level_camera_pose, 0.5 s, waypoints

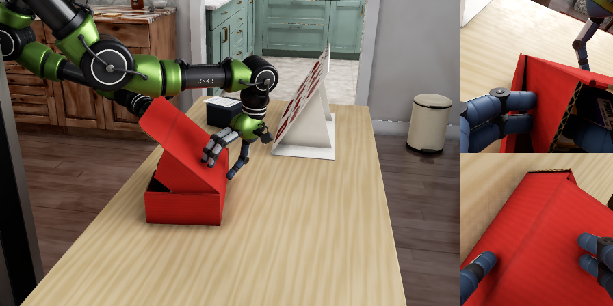R -21 499 1037, -55 75 -37, -51 -65 -57, 81, tips 0 -49 146, 12 49 147, -12 50 146. L -104 490 1182, 82 54 -20, -8 -23 -97, 1, tips 0 10 129, 12 -8 130, -12 -9 130. Base. Camera 600, 0 41 91, 100 0 0
R495625509445575463449435443081t500500500i500500500m500500500 L474623546582554480492477403001t500500500i500500500m500500500 B500500500

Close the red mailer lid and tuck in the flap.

R494626509445575462450435443080m500497502 L469619547582554480492476403049t500527506i500474506m500467505
